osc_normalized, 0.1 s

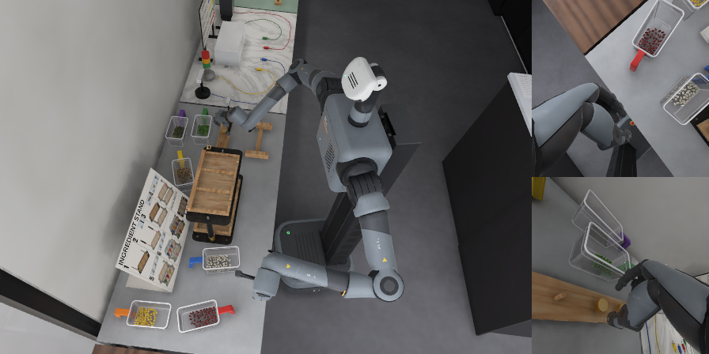R 498 -483 78, -13 -28 -95, 79 -61 7, 26, tips 17 17 124, 26 75 125, 6 44 75, -13 40 67. L 403 369 211, -15 -74 -65, -14 -64 76, 23, tips 16 -27 124, 25 -67 124, 6 -67 125, -13 -40 67. Base. Camera 488 742 1462, -10 -54 -84, -99 12 5

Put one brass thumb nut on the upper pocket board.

[0.003, -0.001, 0.001, -0.006, -0.001, 0.002, 0.46, 0.000, 0.000, 0.000, 0.000, 0.000, 0.000, 0.000, 0.000, 0.000, 0.000, 0.000, 0.000, 0.000, 0.000, 0.000, 0.000, 0.000, 0.000, 0.51, 0.000, 0.000, 0.000, 0.000, 0.000, 0.000, 0.000, 0.000, 0.000, 0.000, 0.000, 0.000, 0.000, 0.000, 0.000]
